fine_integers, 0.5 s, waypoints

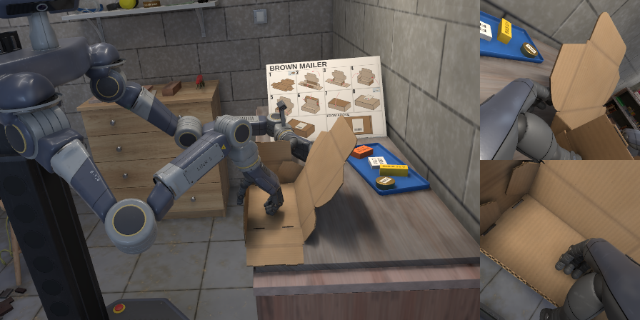R 521 -81 864, -34 14 -93, 94 14 -32, 59, tips 15 5 124, 21 79 125, 4 80 123, -11 78 120, -28 82 109. L 641 74 903, -29 -94 -20, -96 27 10, 84, tips 15 2 125, 21 -96 127, 4 -99 125, -13 -99 122, -27 -98 106. Base. Camera 570 -968 1390, -8 91 -41, 99 5 -9
52072,-8124,86447,-18447,-20822,1735,5870,1519,542,12438,2082,7864,12544,410,7959,12296,-1133,7841,12003,-2750,8185,10914,64087,7437,90281,11762,-14247,8359,8427,1466,167,12486,2077,-9572,12710,389,-9946,12508,-1262,-9940,12164,-2738,-9766,10580,0,0,0

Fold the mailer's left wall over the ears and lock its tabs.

51606,-8241,84504,-18402,-20641,1893,6151,1486,792,12499,2083,8507,12590,351,8427,12497,-1241,8107,12150,-2760,8188,10912,60171,6565,91243,12571,-14816,7328,2691,1706,-4217,11981,2079,-7712,12718,393,-8268,12446,-1261,-9399,12164,-2765,-9522,10704,9,38,2
